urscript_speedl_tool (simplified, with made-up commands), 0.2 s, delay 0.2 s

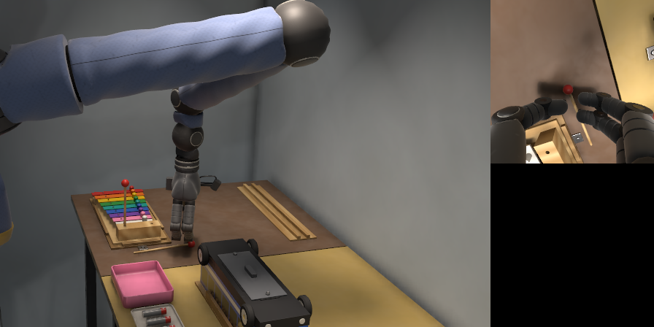R -114 683 1501, 0 100 0, -4 0 -100, 14, tips 0 -19 158, 15 18 160, -15 18 160. Base. Camera 719, 2 31 95, 100 -6 0

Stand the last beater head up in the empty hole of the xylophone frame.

speedl(in_tool([-0.017, 0.002, -0.003, 0.01, 0.01, -0.61]), a=5)
rq_move(229)
set_thumb([0.000, 0.000, 0.000])
set_index([0.000, 0.000, 0.000])
set_middle([0.000, 0.000, 0.000])
set_base([0.000, 0.000, 0.00])
